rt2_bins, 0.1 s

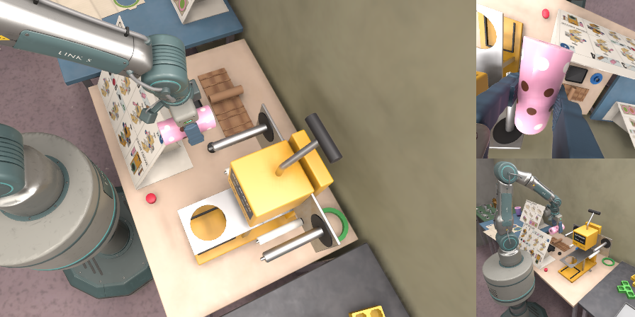R 426 -106 1085, 15 11 -98, 20 97 14, 55. Base. Camera 265 -456 1763, 27 26 -93, 80 -59 7

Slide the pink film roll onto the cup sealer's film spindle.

0 118 121 120 130 127 128 119 128 128 128
